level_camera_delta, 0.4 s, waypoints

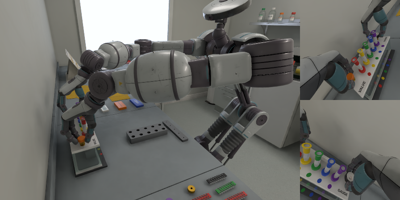R -366 393 778, 0 100 -1, -89 -1 -45, 31, tips 21 33 153, 34 83 155, 10 84 154. L -250 395 552, -2 100 -1, 100 2 -7, 20, tips 21 -38 153, 33 -79 154, 9 -77 155. Base. Camera 544, 0 40 92, 100 -1 0

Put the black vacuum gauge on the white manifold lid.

R501502499501557501485t503517496i498488497m500491497 L498502500501556500485t501484496i499510497m500507497 B500500500
